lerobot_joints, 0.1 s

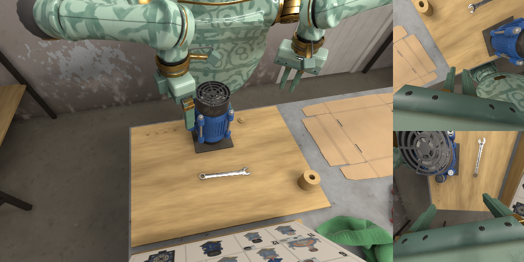R joints 124 37 -96 110 -104 112 -77, 437 -139 1087, 0 1 -100, 92 38 0, 110. L joints 137 47 -108 131 -94 98 -164, 356 175 1063, 0 -1 -100, -53 -85 0, 16. Torso joints 286. Base. Camera 800 -112 1483, -59 2 -81, 7 100 -2
{"right_j1.pos": 124.5, "right_j2.pos": 36.9, "right_j3.pos": -95.9, "right_j4.pos": 109.6, "right_j5.pos": -104.5, "right_j6.pos": 111.9, "right_j7.pos": -76.8, "right_grip.pos": 100, "left_j1.pos": 137.2, "left_j2.pos": 47.1, "left_j3.pos": -108.4, "left_j4.pos": 131.0, "left_j5.pos": -94.3, "left_j6.pos": 98.0, "left_j7.pos": -163.7, "left_grip.pos": 15, "t1.pos": 285.8, "forward.pos": 0.0, "left.pos": 0.0, "turn_left.pos": 0.0}

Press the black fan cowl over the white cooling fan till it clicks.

{"right_j1.pos": 123.8, "right_j2.pos": 40.6, "right_j3.pos": -100.3, "right_j4.pos": 104.3, "right_j5.pos": -107.0, "right_j6.pos": 110.9, "right_j7.pos": -86.2, "right_grip.pos": 100, "left_j1.pos": 137.2, "left_j2.pos": 47.1, "left_j3.pos": -108.4, "left_j4.pos": 131.0, "left_j5.pos": -94.3, "left_j6.pos": 98.0, "left_j7.pos": -163.7, "left_grip.pos": 15, "t1.pos": 285.8, "forward.pos": -0.1, "left.pos": 0.0, "turn_left.pos": 0.0}
